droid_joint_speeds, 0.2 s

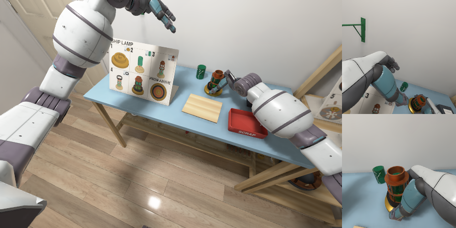R joints 79 34 -57 87 35 -46 78, 913 -62 42, 20 58 -79, 96 -26 6, 96, tips 22 -1 153, 34 116 155, 9 116 154. L joints 81 43 -24 104 58 -71 71, 846 204 376, 24 -73 -64, -95 -31 0, 95, tips 21 0 153, 29 -115 155, 6 -115 155. Torso joints 423. Base. Camera 213 21 570, 60 18 -78, 28 -96 0

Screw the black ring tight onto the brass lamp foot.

[0.30, 0.08, -0.29, -0.40, 1.55, 0.46, -1.61, 0.20, 0.000, 0.000, 0.000, 0.000, 0.000, 0.000, 0.000, 0.000, 0.000, 0.00, 0.00, 0.00, 0.00, 0.00, 0.00, 0.00, 0.21, 0.000, 0.000, 0.000, 0.000, 0.000, 0.000, 0.000, 0.000, 0.000, 0.000, 0.000, 0.000, 0.00]
